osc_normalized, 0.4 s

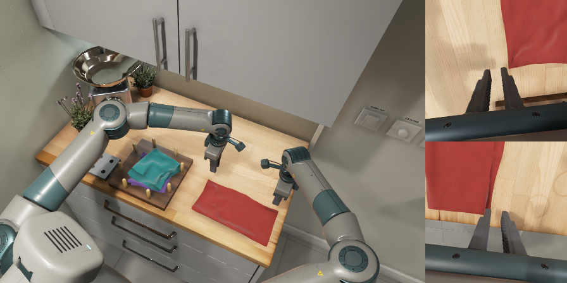R 628 -360 63, 0 0 -100, 100 -1 0, 20. L 653 -98 63, -1 1 -100, -100 -1 1, 20. Base. Camera 17 -306 1092, 57 20 -79, 41 -91 6

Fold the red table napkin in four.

[-0.152, 0.053, 0.007, -0.017, -0.007, 0.417, 0.64, -0.057, 0.002, -0.015, 0.018, 0.024, 0.416, 0.64, 0.000, 0.000, 0.000]
